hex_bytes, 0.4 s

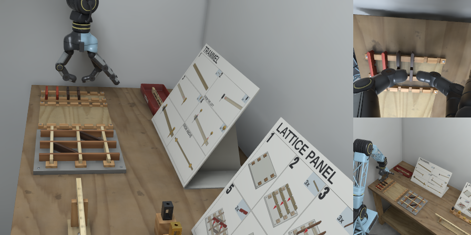R -281 523 1533, 0 100 -1, 97 1 25, 16, tips 0 -21 158, 30 125 157, 0 18 160, -30 125 156. Camera 569, 4 38 93, 99 -11 0

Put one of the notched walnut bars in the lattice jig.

82E80B883801801813E3F800800800800800800800800800800800800
